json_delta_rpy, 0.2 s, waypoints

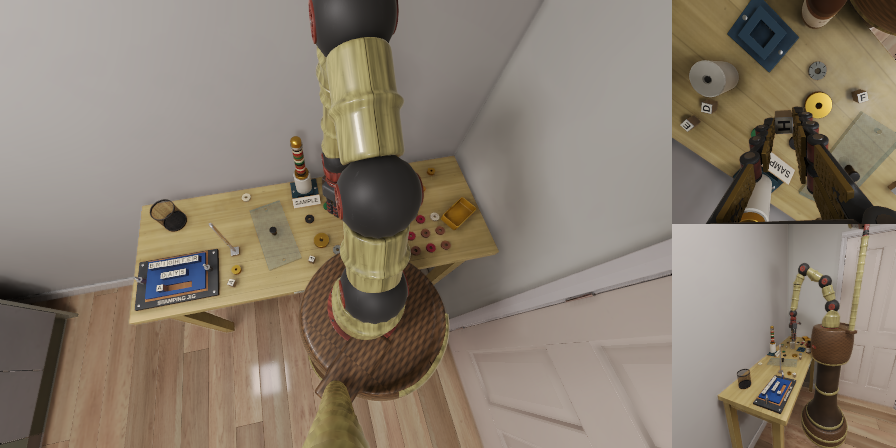R 313 -250 177, 0 0 -100, -7 100 1, 21. Camera 14 139 1071, 27 -34 -90, -79 -62 0

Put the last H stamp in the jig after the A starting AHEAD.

{"arm": {"position": {"x": 40.1, "y": 73.3, "z": 59.5}, "rotation": {"roll": 0.3, "pitch": 0.0, "yaw": -18.8}, "grip": 0.10}}
